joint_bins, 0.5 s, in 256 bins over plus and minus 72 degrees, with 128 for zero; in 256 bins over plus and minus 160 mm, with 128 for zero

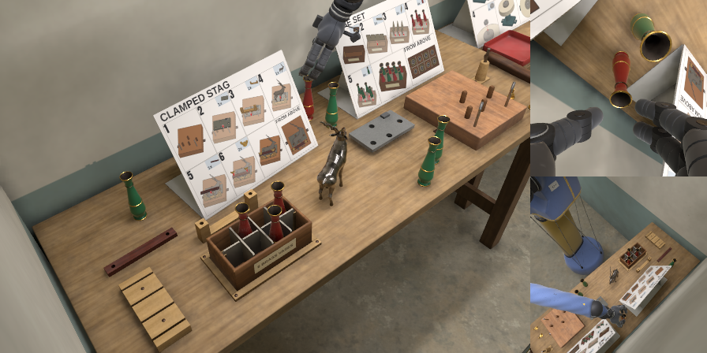R joints 93 56 -118 81 -40 5 1, 925 -511 988, 38 20 -90, -46 89 0, 38, tips 0 -31 177, 15 29 178, -15 30 178. Torso joints 890. Base. Camera 279 539 1748, 45 -56 -70, -81 -58 -5

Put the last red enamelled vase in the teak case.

127 128 128 127 129 128 128 62 128 128 128 128 128 128 128 128 128 128 128 128 128
